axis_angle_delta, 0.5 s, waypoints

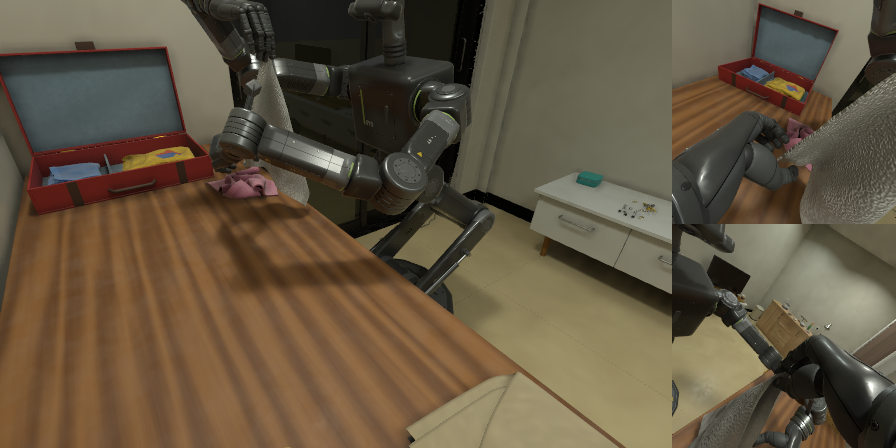R 464 36 387, -21 35 -91, -46 79 41, 0, tips 17 40 125, 22 54 126, 3 48 126, -13 47 121, -28 49 109. L 541 39 171, -60 -50 -62, -64 77 0, 36, tips 15 -21 124, 21 -72 125, 4 -72 125, -12 -73 122, -27 -75 109. Base. Camera 810 853 471, -47 -73 -51, -84 54 0

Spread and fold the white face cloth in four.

right position: 0.0 0.0 0.0; thumb: 0.0 1.7 -0.7; index: -0.1 -0.9 -0.3; middle: 0.1 -0.5 -0.3; ring: 0.0 0.0 0.0; little: 0.0 0.0 0.0
left position: -0.2 -0.3 -0.1; rotation: 0.75 -0.65 -0.10 0.3; gripper: 2.7; thumb: 0.0 -0.5 0.0; index: 0.0 0.3 0.0; middle: 0.0 0.5 0.0; ring: 0.0 0.5 0.0; little: 0.0 0.5 0.0
base: 0.0 0.0 0.0
